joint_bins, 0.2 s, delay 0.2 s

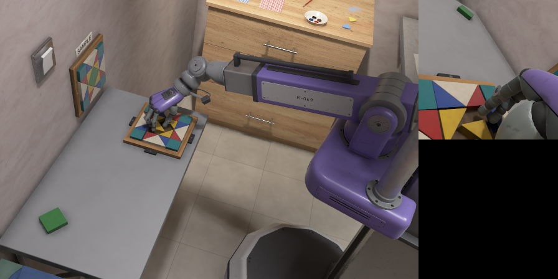R joints -3 74 76 49 -57 -80, 639 167 32, 8 16 -98, 46 87 18, 29, tips 15 25 122, 24 69 123, 6 70 122, -8 31 78, -18 32 69. Torso joints 699. Base. Camera 68 1003 1071, 29 -62 -73, -84 -53 12

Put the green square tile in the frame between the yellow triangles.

124 128 132 130 131 128 81 128 128 128 128 128 128 128 128 128 128 128 128 128 128 128 128 128 128 128
